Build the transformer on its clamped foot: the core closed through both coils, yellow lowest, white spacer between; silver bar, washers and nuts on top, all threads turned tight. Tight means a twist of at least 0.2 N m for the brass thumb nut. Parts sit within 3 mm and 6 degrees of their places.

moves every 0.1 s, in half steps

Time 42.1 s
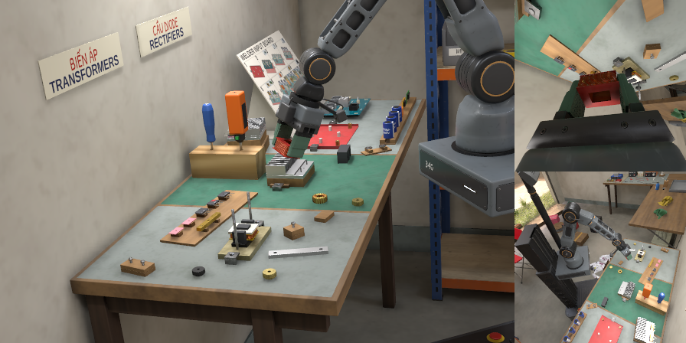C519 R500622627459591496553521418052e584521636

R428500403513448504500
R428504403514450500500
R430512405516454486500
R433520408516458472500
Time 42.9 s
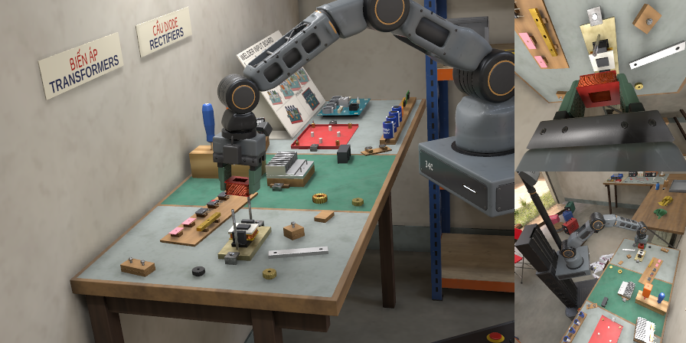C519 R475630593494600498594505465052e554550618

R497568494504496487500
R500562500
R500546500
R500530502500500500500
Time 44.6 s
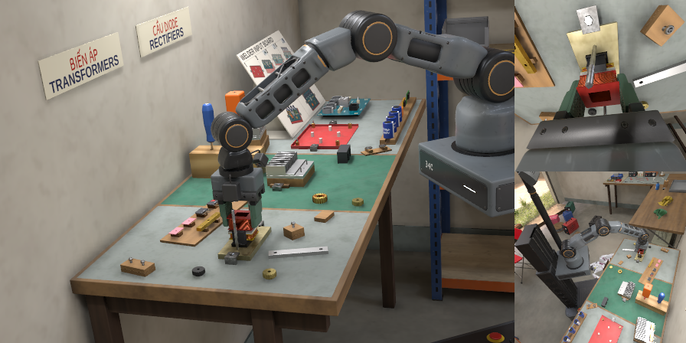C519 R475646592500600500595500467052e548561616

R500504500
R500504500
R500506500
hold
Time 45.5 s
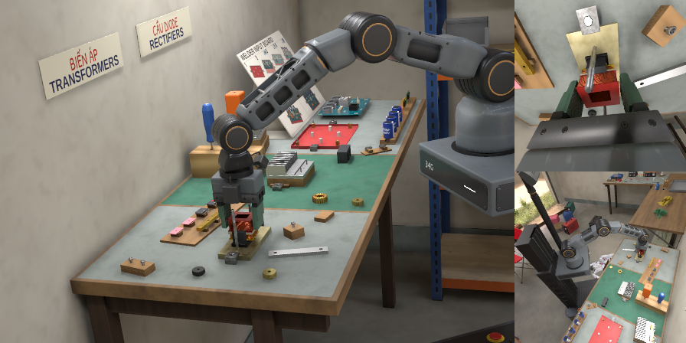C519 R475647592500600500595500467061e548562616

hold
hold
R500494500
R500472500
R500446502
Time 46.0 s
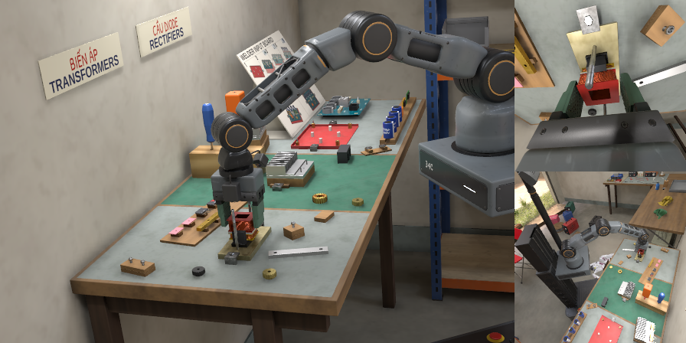C519 R475645592500600500595500467061e548560616

R501428506497500506500
R505430520494500517500
R512452545490500532500
R519474568490498544482
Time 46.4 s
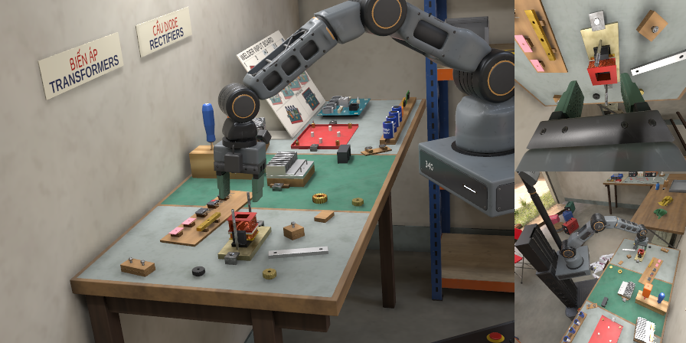C519 R476632597487599496594511467061e555546620

R530484587492498547500
R538488600496498543500
R541492611502498530500
R544496615508498515500
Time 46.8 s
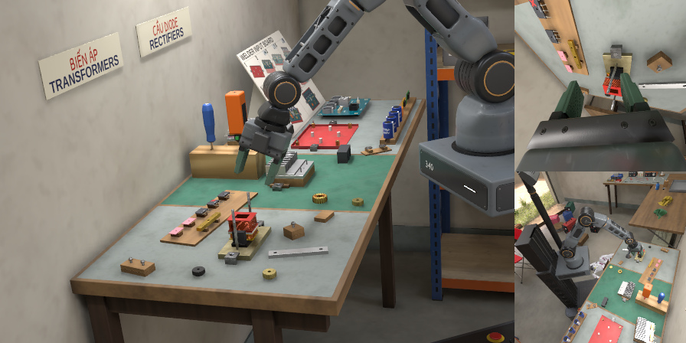C519 R483629617459591493587537468061e569531631

R546500613513498504500
R548500613514500498500
R546502615514500496500
R546502615514498496500
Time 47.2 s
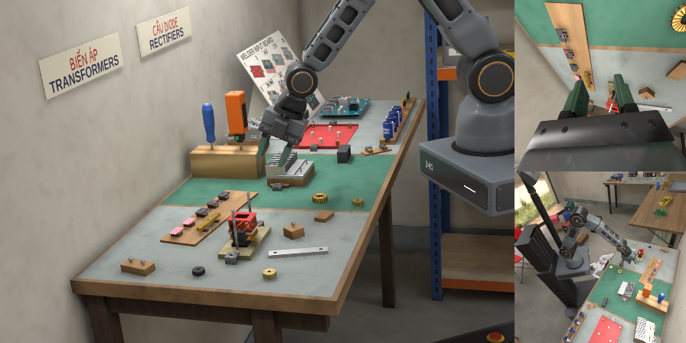C519 R493629641457590500587541472043e576525640

R546504615514498496500
R548504615513500494500
R548506615515500492500
R546508615515498492500
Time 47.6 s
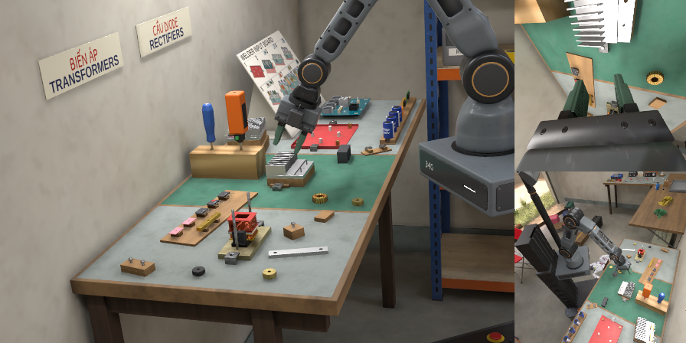C519 R504630664460591508588541477043e580523647

R546510615513498492500
R548512615513500490500
R548518613508500485500
R547522611503498479500
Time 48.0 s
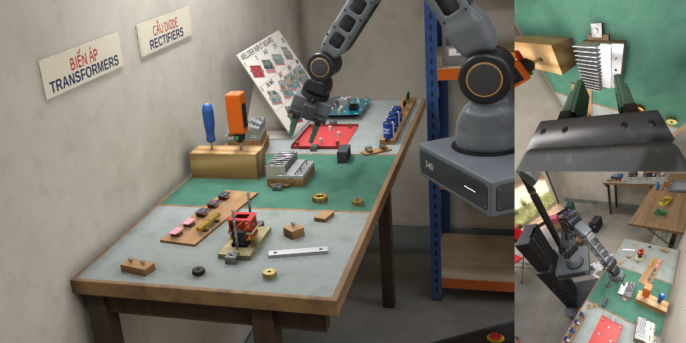C519 R514632688466593515591536481043e582524655

R544530601498498474500
R542538587494498471500
R533544564490500473500
R522546543489500477500
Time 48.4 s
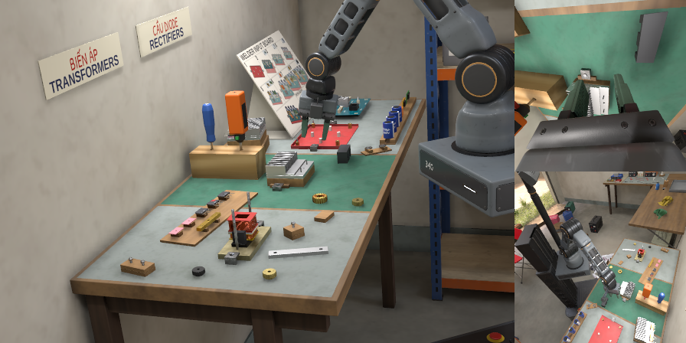C519 R523639706484598511597518481043e578529666

R513540522492500483500
R505530509494500489500
R502518502
hold
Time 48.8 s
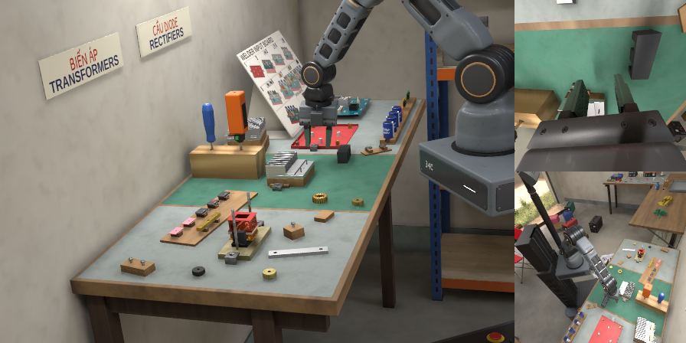C519 R525646709492600506598509481043e574534671

R500502500500500500500
hold
hold
R515490504503502504500
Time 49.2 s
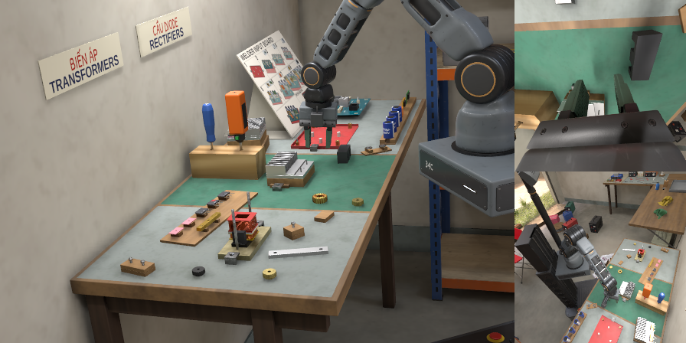C519 R525646709492600506598509481043e574535671

R533480508505504505500
R554482513505506503500
R563494516500508500500
R561504516495508497500
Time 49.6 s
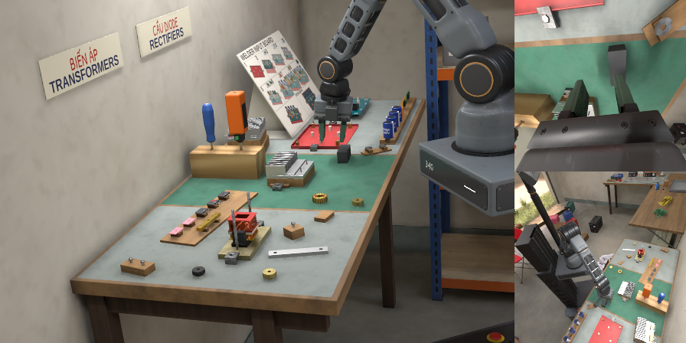C519 R536643712491599508596511476043e580530670

R550508511493506493500
R531512506495502491500
R516514502497500492500
R506510501
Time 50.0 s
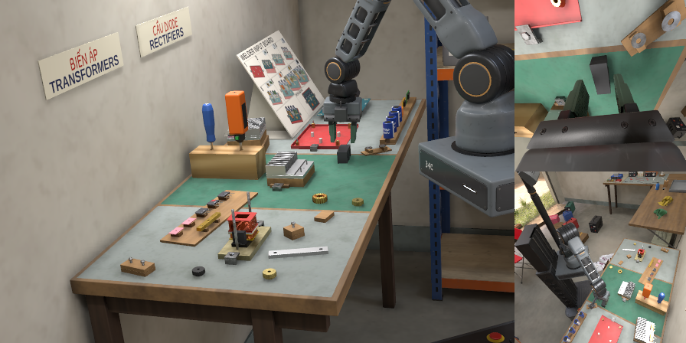C519 R542646713496600505597505474043e582530673

hold
hold
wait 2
R497508494495502497500
R495516493493502493500
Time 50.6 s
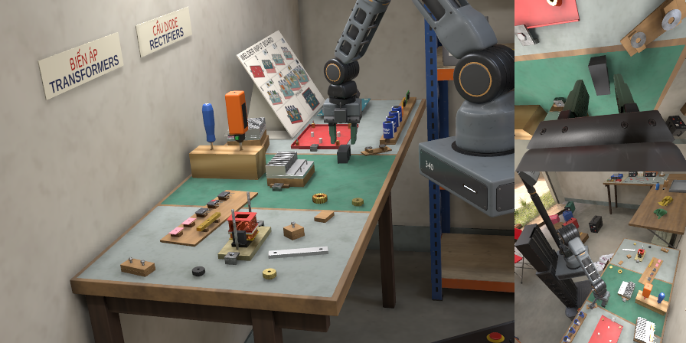C519 R542647712498600503596503473043e581531673

R495524493493500493500
R497524496495500497500
R500522498
R500516500
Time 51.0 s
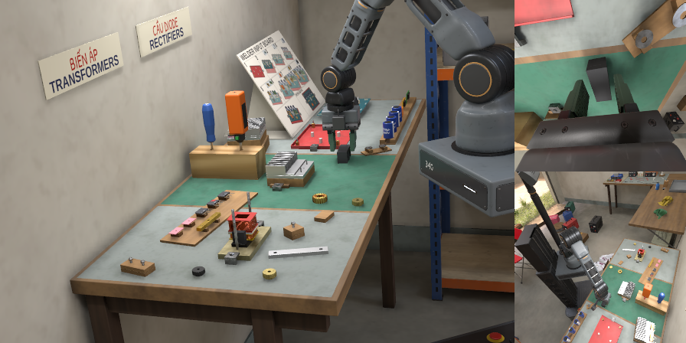C519 R541652712500600500596500473043e578534676

R500510500
hold
hold
R500500500500500500475
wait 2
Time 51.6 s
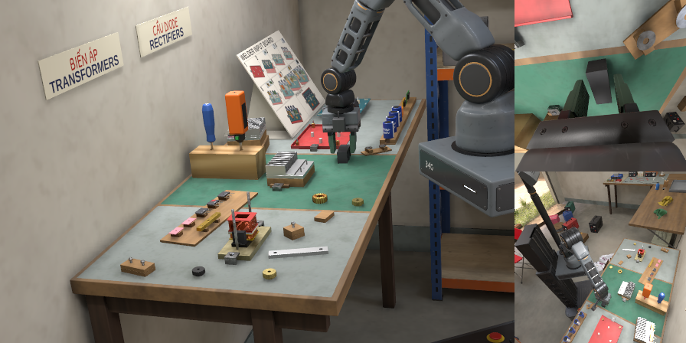C519 R541653712500600500596500473043e577535676

hold
hold
hold
hold
hold
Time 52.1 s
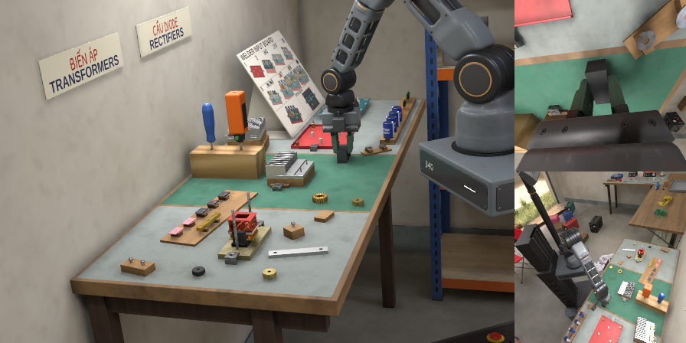C519 R541653712500600500596500473027e577535676

R500474500503500504500
R498444498507500509500
R488414489519500522500
R477400477529500532500
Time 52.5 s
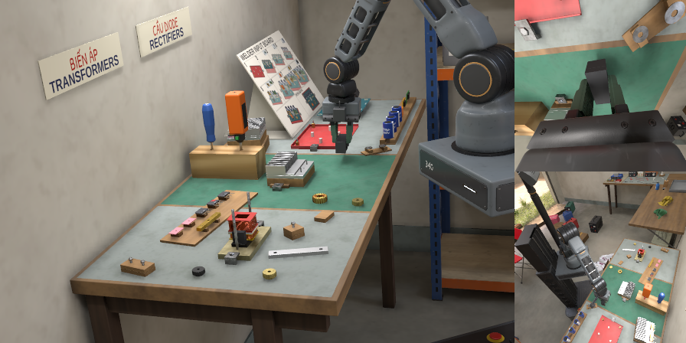C519 R540643711492599507596509474027e583528670

R463400453529500538500
R454414430521502537500
R446436413508500527500
R442452401494498517500
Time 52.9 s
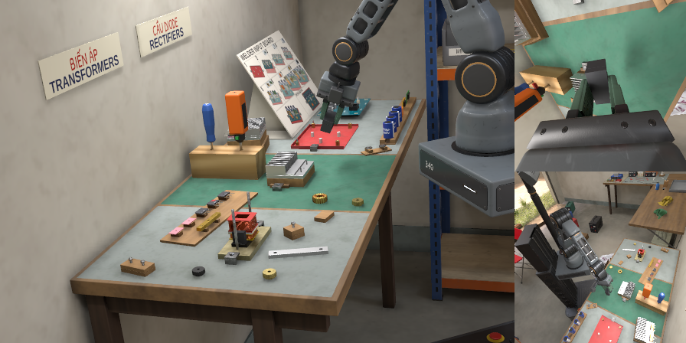C519 R531625698468592522590536476027e595518653

R441466395487498510500
R441474391487498506500
R438480389487498506500
R438484387485498506500
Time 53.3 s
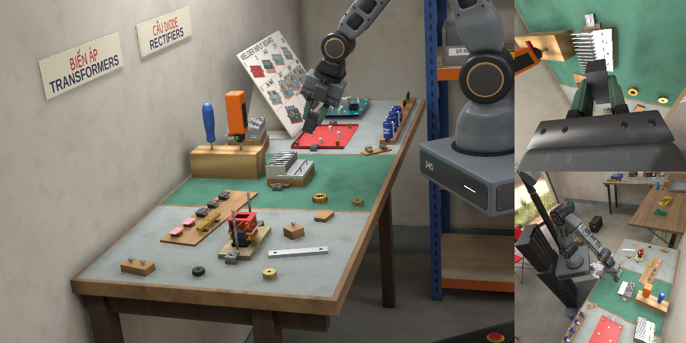C519 R520619678463592515588540475027e597517646

R440490387485500506500
R438492387486500504500
R438494387486498504500
R438496389486498504500
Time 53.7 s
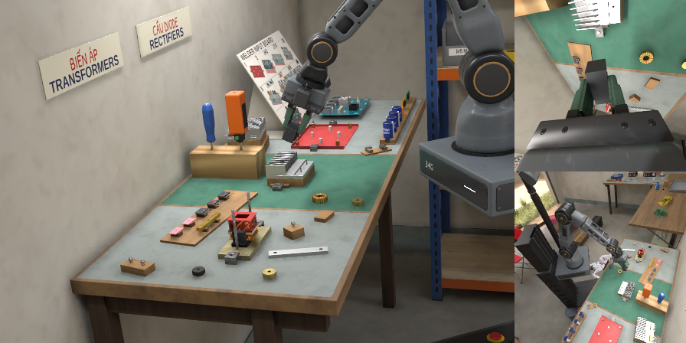C519 R507617655460591507587540471027e592518642

R440498387486498504500
R440500387486498502500
R438502387486498502500
R438504389488500502500
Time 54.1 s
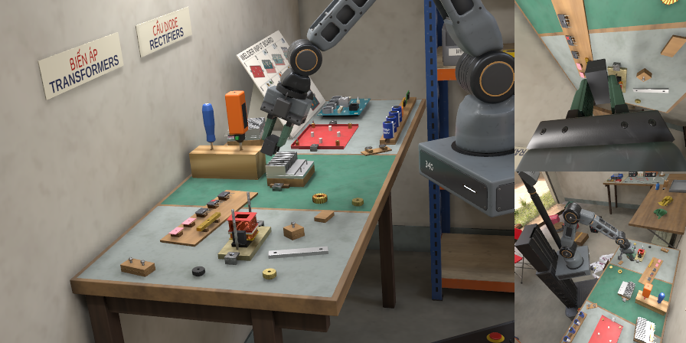C519 R493616629457590497586540468027e583522636

R440508389489500495500
R442510389492498487500
R445516392498500472500
R450522398504500457500
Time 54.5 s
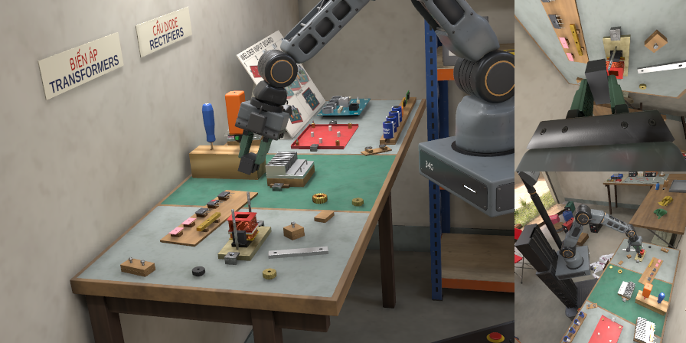C519 R481618606466594492589529466027e570530627

R460534417511500450500
R473544437513500450500
R487552465510500466500
R496554488
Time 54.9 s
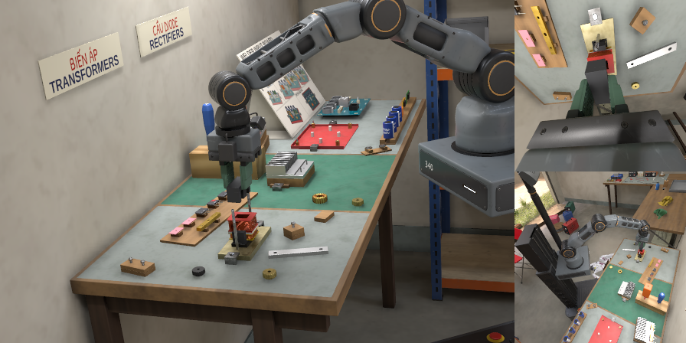C519 R475627592499600500595501468027e552552618

R500542502500500498500
R500528502
R500514500
hold
